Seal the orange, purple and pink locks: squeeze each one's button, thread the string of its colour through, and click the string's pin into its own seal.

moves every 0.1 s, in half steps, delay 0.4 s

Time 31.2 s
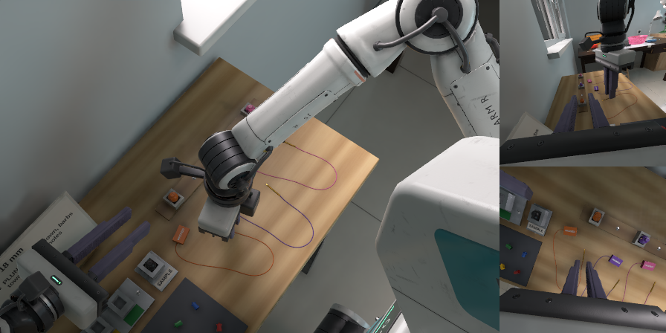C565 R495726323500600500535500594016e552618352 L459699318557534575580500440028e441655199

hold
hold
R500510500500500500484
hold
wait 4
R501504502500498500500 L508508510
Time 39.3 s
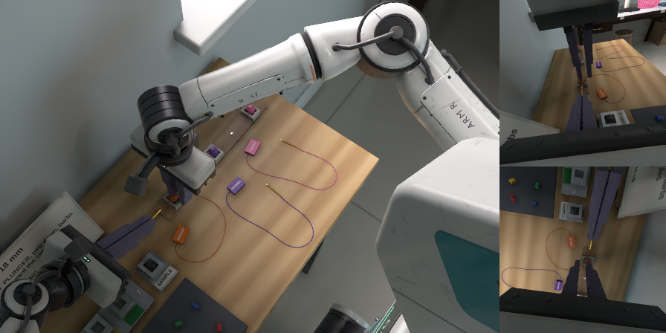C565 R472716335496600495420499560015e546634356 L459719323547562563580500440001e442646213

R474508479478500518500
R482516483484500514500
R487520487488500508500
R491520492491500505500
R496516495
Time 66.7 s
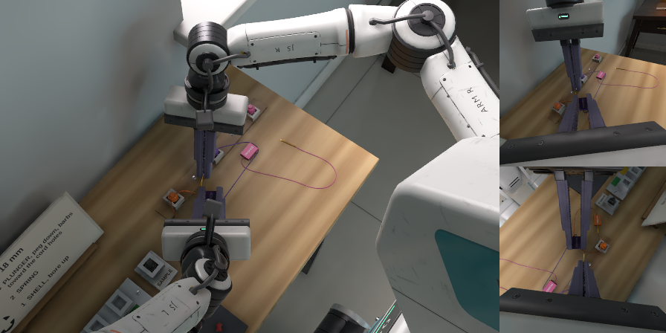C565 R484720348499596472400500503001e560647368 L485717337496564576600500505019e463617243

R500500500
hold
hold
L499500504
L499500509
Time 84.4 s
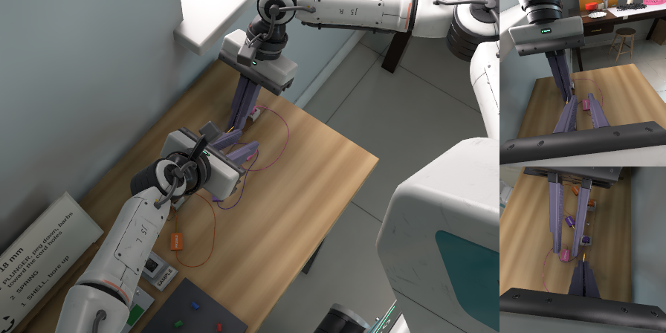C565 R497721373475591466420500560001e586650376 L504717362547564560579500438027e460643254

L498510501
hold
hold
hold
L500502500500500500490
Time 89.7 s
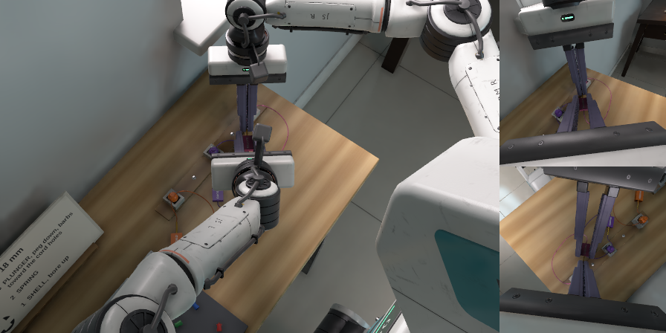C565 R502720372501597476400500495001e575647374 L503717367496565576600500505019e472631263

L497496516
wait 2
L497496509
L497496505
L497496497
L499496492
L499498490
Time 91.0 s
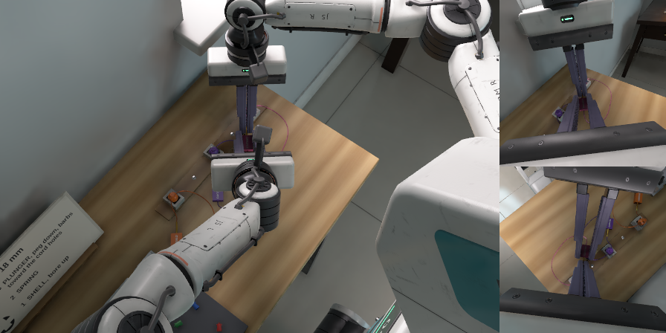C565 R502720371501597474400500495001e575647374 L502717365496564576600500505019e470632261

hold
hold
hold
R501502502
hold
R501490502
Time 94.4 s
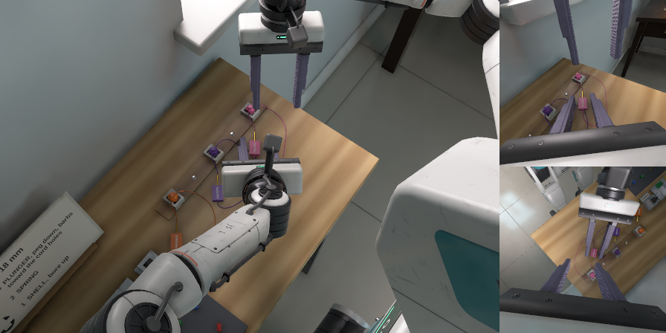C565 R515701374502597475400500494060e587639375 L506723366496564577600500505036e471639265

L502438487
L502434474
L503440470
L501450472
L500468481
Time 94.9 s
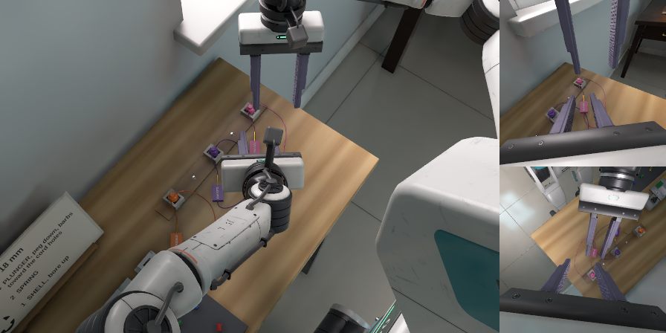C565 R515701374502597475400500494060e587639375 L507714365496564577600500505036e472629261

L499486492
hold
hold
hold
hold
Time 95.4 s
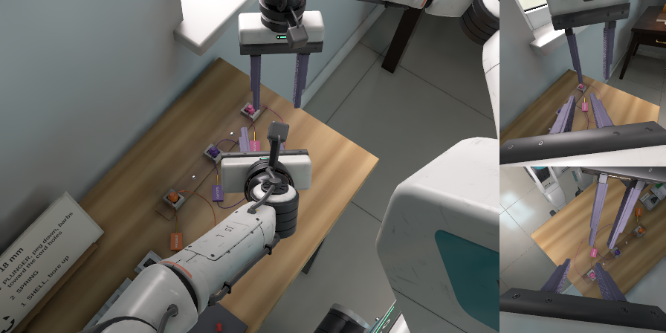C565 R515701374502597475400500494060e587639375 L507701358496564577600500505036e471619255

hold
hold
hold
hold
hold
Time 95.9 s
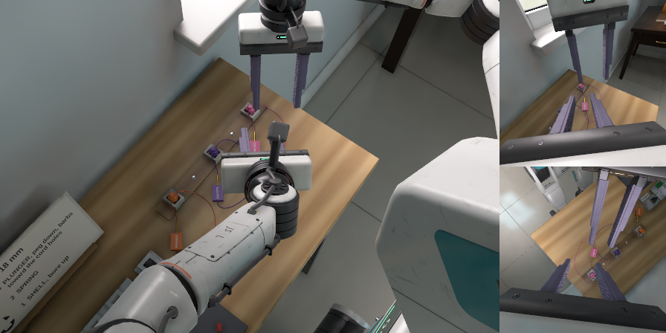C565 R515701374502597475400500494060e587639375 L507701358496564577600500505036e472619255

hold
hold
hold
hold
hold
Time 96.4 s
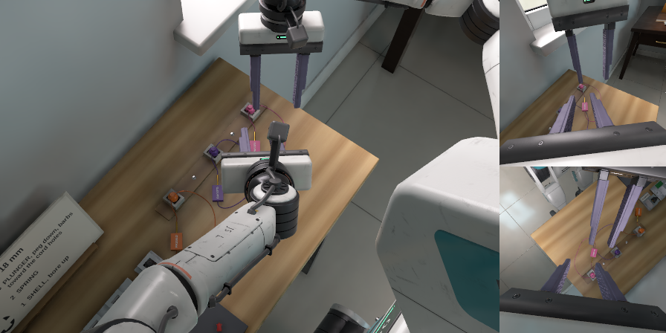C565 R515701374502597475400500494060e587639375 L507701359496564577600500505036e472619255

done
